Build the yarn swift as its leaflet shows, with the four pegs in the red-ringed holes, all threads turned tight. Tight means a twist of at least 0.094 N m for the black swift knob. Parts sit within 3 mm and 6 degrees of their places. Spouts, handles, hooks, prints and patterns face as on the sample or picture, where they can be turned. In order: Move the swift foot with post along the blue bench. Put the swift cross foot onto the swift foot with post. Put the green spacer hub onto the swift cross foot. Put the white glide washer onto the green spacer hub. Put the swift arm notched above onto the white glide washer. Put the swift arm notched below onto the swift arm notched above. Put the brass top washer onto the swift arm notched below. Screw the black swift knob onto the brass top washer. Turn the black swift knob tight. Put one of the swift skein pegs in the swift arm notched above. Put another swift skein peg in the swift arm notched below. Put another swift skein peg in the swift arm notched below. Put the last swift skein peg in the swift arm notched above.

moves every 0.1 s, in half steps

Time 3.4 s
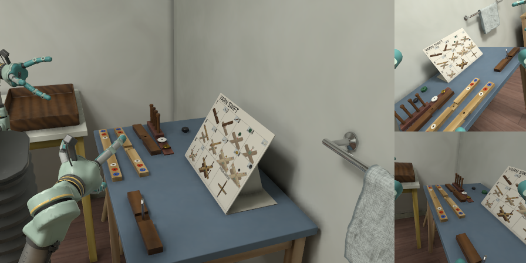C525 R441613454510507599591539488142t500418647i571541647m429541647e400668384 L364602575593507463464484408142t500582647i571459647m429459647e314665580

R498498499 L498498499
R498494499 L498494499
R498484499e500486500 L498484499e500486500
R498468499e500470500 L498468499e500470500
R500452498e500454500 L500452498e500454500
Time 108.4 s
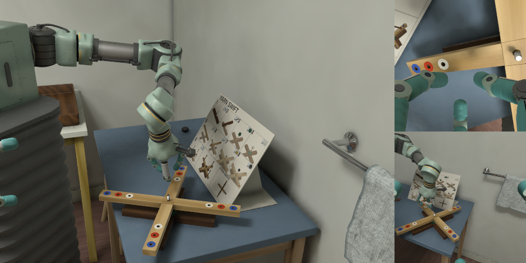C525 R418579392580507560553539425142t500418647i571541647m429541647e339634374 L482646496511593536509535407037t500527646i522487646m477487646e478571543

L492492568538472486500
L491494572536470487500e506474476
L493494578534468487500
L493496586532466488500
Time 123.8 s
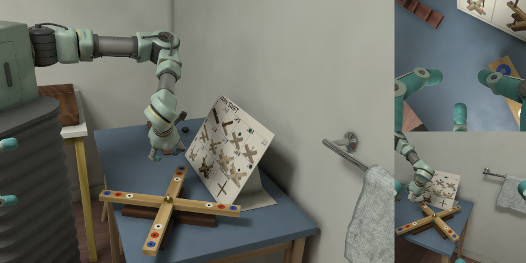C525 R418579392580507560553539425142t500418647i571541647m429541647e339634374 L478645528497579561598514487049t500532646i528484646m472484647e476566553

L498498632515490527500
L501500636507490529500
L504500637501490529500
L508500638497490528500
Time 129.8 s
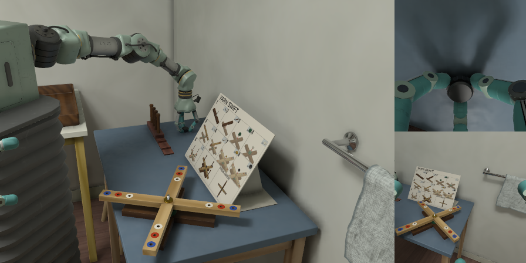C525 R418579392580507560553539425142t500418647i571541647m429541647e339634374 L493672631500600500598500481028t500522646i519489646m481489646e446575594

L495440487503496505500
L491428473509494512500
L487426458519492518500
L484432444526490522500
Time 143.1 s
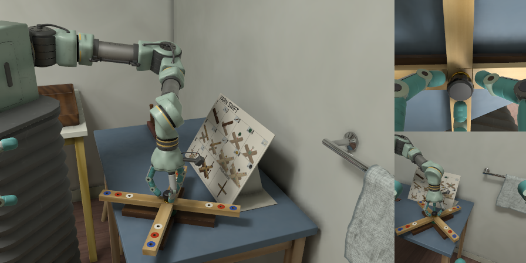C525 R418579392580507560553539425142t500418647i571541647m429541647e339634374 L483655478500600500538500407042t500529646i525485646m475485646e477572544

L498498500498376500500
L499498502498362500500
L499496502498358500500
L498496500500358500500
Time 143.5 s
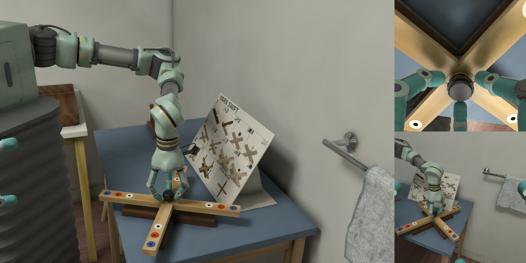C525 R418579392580507560553539425142t500418647i571541647m429541647e339634374 L483655478500600500592500460042t500529646i525485646m475485646e476578546

L498498500500358500500
L498498500500358500500
L498498500498358500500
L498498500498358500500
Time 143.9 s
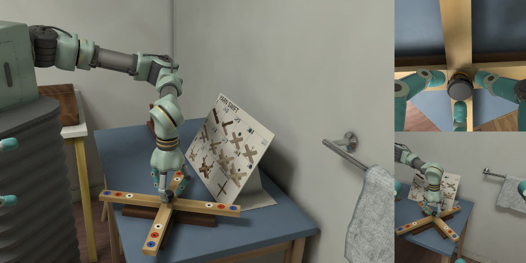C525 R418579392580507560553539425142t500418647i571541647m429541647e339634374 L483655478500600500592500538042t500529646i525485646m475485646e474583547

L498498500498358500500
L499498502498356500500
L498498500498356500500e489532499
L498498500499364502500
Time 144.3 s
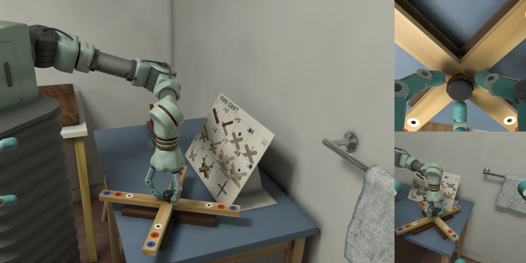C525 R418579392580507560553539425142t500418647i571541647m429541647e339634374 L483655478501600500536500593042t500529646i525485646m475485646e472590548

L498498500500402502500
L499498502
L499496502500480500500
Lt500497500i498502500m503502500
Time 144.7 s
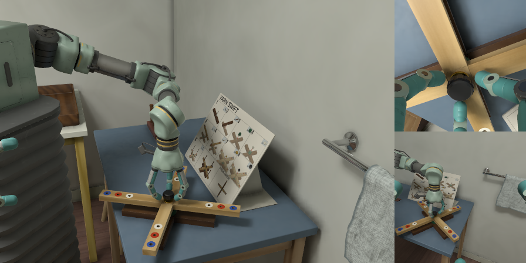C525 R418579392580507560553539425142t500418647i571541647m429541647e338634374 L483655478500600500504500600042t500529646i525485646m475485646e471592547

Lt500489500i491506500m510506500
hold
Lt500496499i494503498m507504498
Lt500490494i486508492m515509491
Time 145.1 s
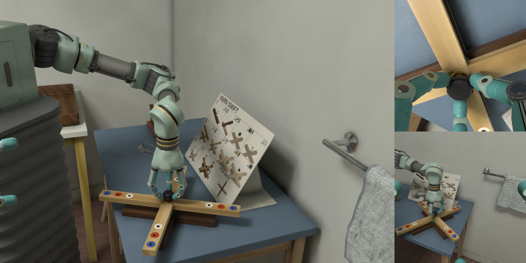C525 R418579392580507560553539425142t500418647i571541647m429541647e338634374 L483655478500600500504500600029t500522646i520489646m480489647e471592548

Lt500482490i477513485m524514484
L498498500t500481490i476514485m525514484
L498504500t500482491i476513486
L498508500500508500500m524513485
L498510500500544500500i476512486
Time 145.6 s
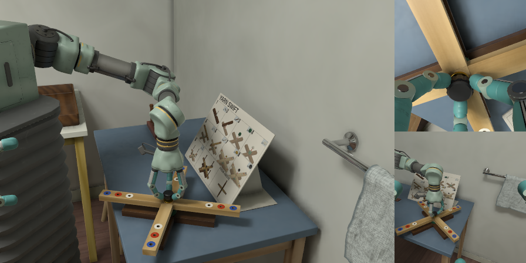C525 R418579392580507560553539425142t500418647i571541647m429541647e338634374 L483655478500600500504500600027t500521645i519490645m482490646e471592547

L498508500502588500500
L498508500502620500500
L498508500502636500500
L499508502500640500500
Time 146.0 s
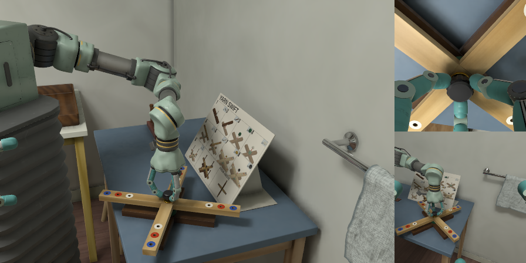C525 R418579392580507560553539425142t500418647i571541647m429541647e339634374 L483655478500600500557500582026t500521645i519490645m482490645e473588547

L499508502500642500500
L499508502500642500500
L498508500502644500500
L498508500502644500500
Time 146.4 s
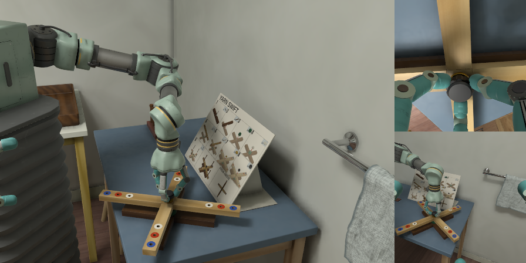C525 R418579392580507560553539425142t500418647i571541647m429541647e339634374 L483655478500600500599500517026t500521645i519490645m482490645e475582546

L496508501502642500500
L497508503500642500500
L497508503500642500500
L499508502500644500500
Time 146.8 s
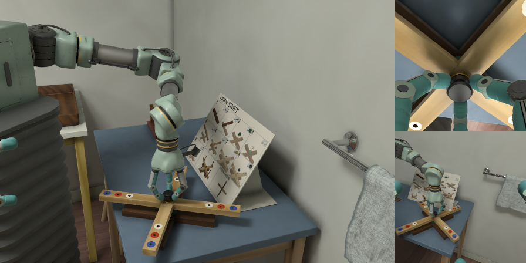C525 R418579392580507560553539425142t500418647i571541647m429541647e339634374 L483656478500600500581500441026t500521645i519490645m482490645e476577545

L497508503502644500500
L499508502502644500500
L499508502502642500500
L499508502500642500500
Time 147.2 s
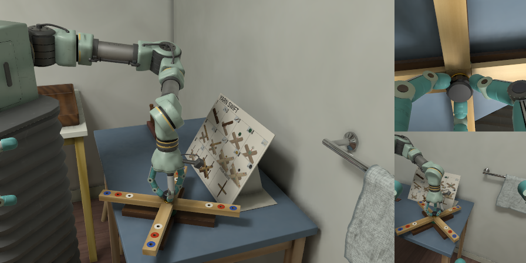C525 R418579392580507560553539425142t500418647i571541647m429541647e339634374 L483656478500600500514500401026t500520645i519489645m481490645e477572543

L499508502500642500500
L497508503500642500500e506466484
L499508502500642500500e506470482
L499508502502644500500e505472480
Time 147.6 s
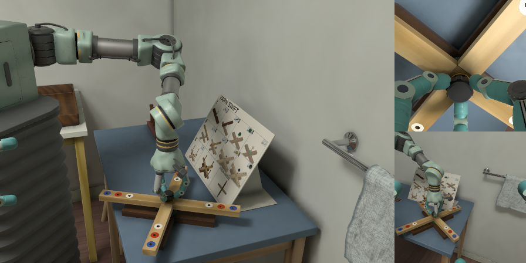C525 R418579392580507560553539425142t500418647i571541647m429541647e338634374 L483656478500600500439500421026t500520645i518489645m481490645e478566541

L499508502502644500500e505478478
L499508502501644498500e504478483
L499508502500642500500e505474478
L499508502500642500500e501476481
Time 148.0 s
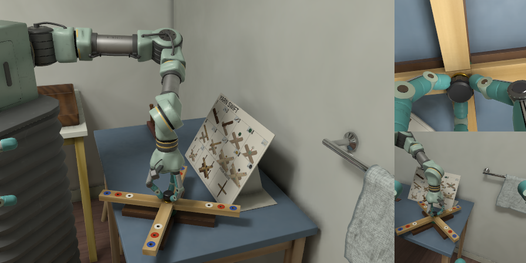C525 R418579392580507560553539425142t500418647i571541647m429541647e338634375 L483656478501600500401501489026t500520645i518489645m481490645e479561539

L499508502500642500500i478514487m525512486
L499508502502642500500
L499508502502636500500
L499508502502598500500
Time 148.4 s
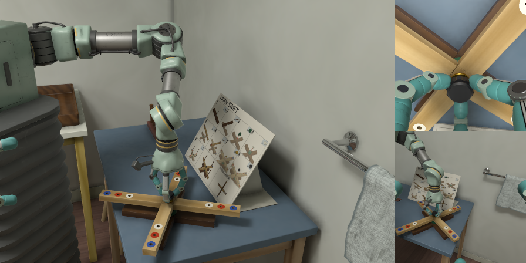C525 R418579392580507560553539425142t500418647i571541647m429541647e338634375 L483656478500600500422500563026t500520645i518490645m481490645e479557536

L499508502500556500500
hold
hold
hold
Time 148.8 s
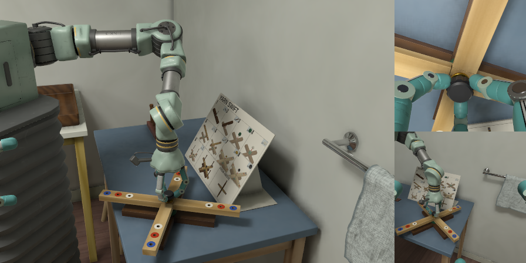C525 R418579392580507560553539425142t500418647i571541647m429541647e338634375 L483656478500600500439500580026t500520645i518490645m481490645e479556535

hold
L498502500
L498498500t500487494i483510491m520509490
Lt500495498i494504497m507503497
L498498500t500501500i501500500m499500500
Lt500502500i501499500m498499500
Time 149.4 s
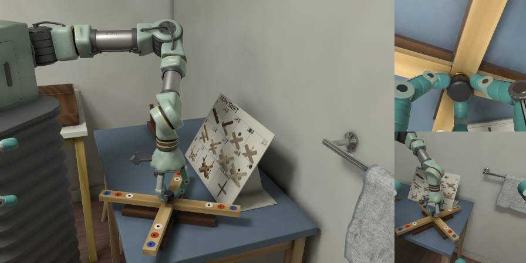C525 R418579392580507560553539425142t500418647i571541647m429541647e338634375 L483655478500600500440500580030t500522645i520489645m479489646e479555535

Lt500503500i502498500m498499500
Li502499500m498498500
Li502499500
Lt500501500m498499500
Lt500502501i502499501m498499501
L499496502t500503501i502498501m498498501
L499494502500494500500t500503501i502498501
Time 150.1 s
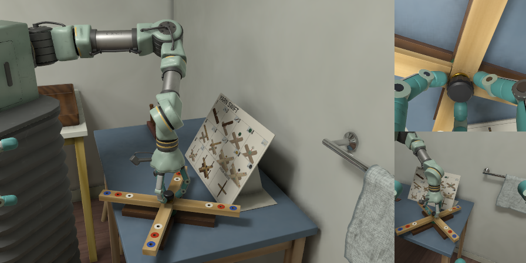C525 R418579392580507560553539425142t500418647i571541647m429541647e338634375 L483656478500600500440500580039t500527646i524486646m476486647e479555535

L499494502500458500500
L498496500500418500500i501499500
L498498500500388500500t500501500
L499498502498376500500i501500500
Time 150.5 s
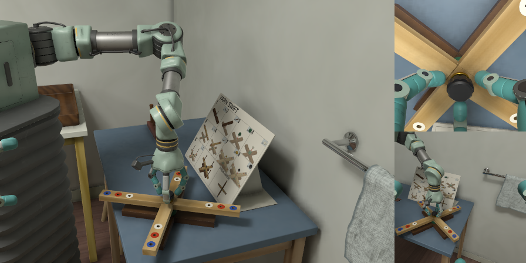C525 R418579392580507560553539425142t500418647i571541647m429541647e338634375 L483655478500600500411500546041t500529646i525485646m475486647e479557537

L499498502498372500500
L499498502498370500500
L498498500500370500500
L499498502500368500500
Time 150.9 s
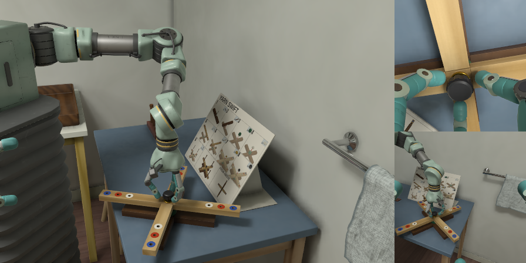C525 R418579392580507560553539425142t500418647i571541647m429541647e338634375 L483655478500600500403500475042t500529646i525486646m475486647e479561539

L499498502500368500500
L499498502498368500500
L498498500498370500500
L498498500498370500500
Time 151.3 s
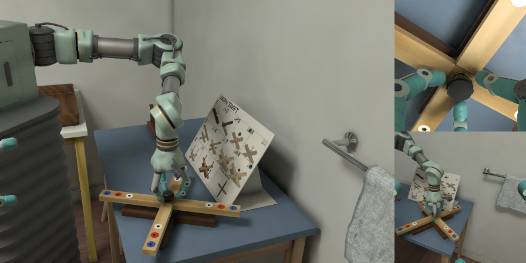C525 R418579392580507560553539425142t500418647i571541647m429541647e338634375 L483655478500600500446500416042t500529646i525486646m475486647e478566542

L498498500500370500500
L498498500500376500500
L498496500500410500500
hold
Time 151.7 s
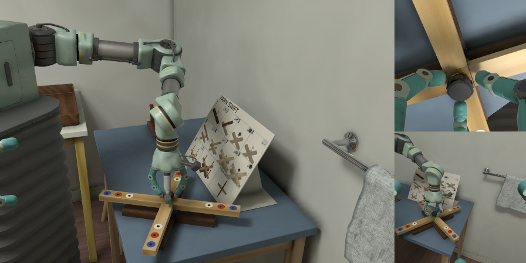C525 R418579392580507560553539425142t500418647i571541647m429541647e338634375 L483655478500600500506500400042t500529646i525486646m475486647e478571543

L499498502
Lt500496500i497502500m504502500
L499498502500498500500t500489500i490505500m509505500
Lt500495498i494503498m507504497
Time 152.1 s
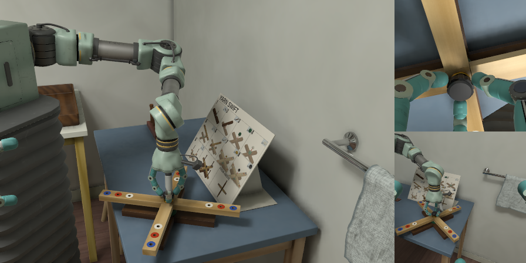C525 R418579392580507560553539425142t500418647i571541647m429541647e338634375 L483655478500600500510500401031t500523647i520488647m480488647e477571544

Lt500498500i499501500m502501500
Lt500494498i494503497m506504497
Lt500486495i484509493m516510493
Lt500479490i475514486m525515485
Lt500478489i475515485m526515484
L498496500
hold
Lm525515484
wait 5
L498494500
hold
hold
L498502500
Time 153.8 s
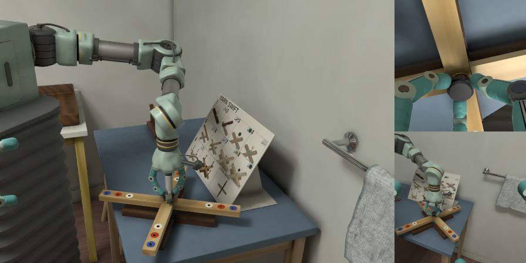C525 R418579392580507560553539425142t500418647i571541647m429541647e338634375 L483655478500600500511500401027t500522646i518490645m482489646e478571544

L498508500500508500500
L498508500500544500500m524516484e503492489
L498508500500580500500e505482486
L498506500500576500500
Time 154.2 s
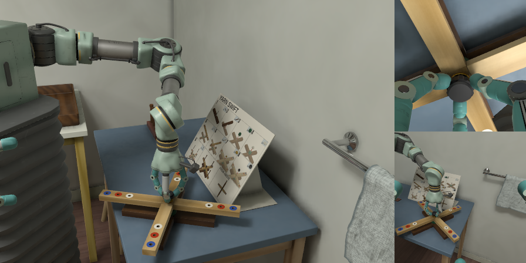C525 R418579392580507560553539425142t500418647i571541647m429541647e338634375 L483656478500600500485500401026t500521646i518489645m482489646e478570543

L498506500500548500500
L498506500500520500500
hold
hold
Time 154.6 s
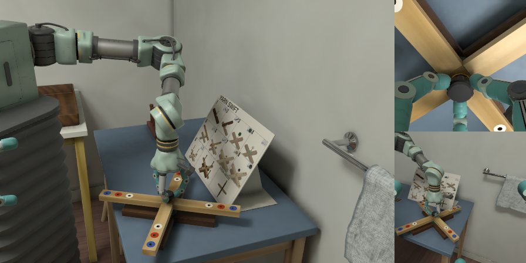C525 R418579392580507560553539425142t500418647i571541647m429541647e338634375 L483656478500600500471500404026t500521646i518489645m482489646e478568542

hold
L496506501500546500500
L496506501500584500500
L496506501500582500500
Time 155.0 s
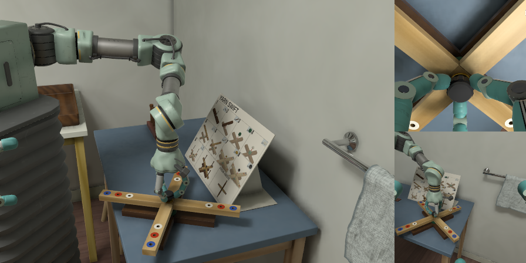C525 R418579392580507560553539425142t500418647i571541647m429541647e338634375 L483656478500600500447500415026t500521646i518489645m482489646e478567542

hold
hold
hold
hold
